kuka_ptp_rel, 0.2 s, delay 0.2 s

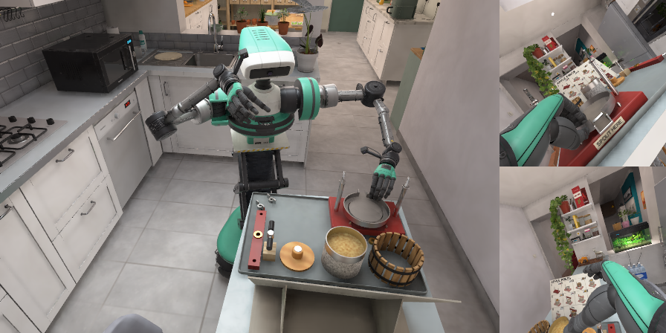R joints 96 50 -45 122 -131 77 -72, 513 -93 433, 59 68 -44, 81 -49 32, 96, tips 15 -12 123, 21 106 124, 4 106 125, -13 107 122, -28 104 102. L joints 2 96 -16 103 13 24 72, 532 339 63, 49 -39 -78, -63 46 -63, 0, tips 14 -40 123, 20 -54 125, 4 -55 125, -12 -67 121, -28 -74 109. Torso joints 253. Base. Camera 1311 -237 826, -80 11 -59, 14 99 0

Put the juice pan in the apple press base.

L: PTP_REL {A1 -0.83, A2 -0.95, A3 0.77, A4 -0.30, A5 -1.22, A6 -0.02, A7 0.36}
